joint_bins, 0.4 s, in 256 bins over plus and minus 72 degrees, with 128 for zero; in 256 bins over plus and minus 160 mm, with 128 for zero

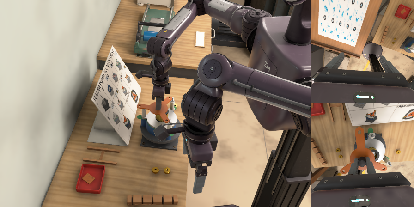R joints 81 66 -102 113 -73 -11 -30, 397 -288 230, 1 0 -100, -26 -97 0, 23. L joints 161 48 -142 112 -84 40 135, 415 298 541, 0 0 -100, 0 -100 0, 110. Torso joints 924. Base. Camera 611 836 1245, -13 -74 -66, -99 14 4

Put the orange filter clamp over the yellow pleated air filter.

123 140 126 130 134 125 116 0 128 128 128 127 128 128 128 255 128 128 128 128
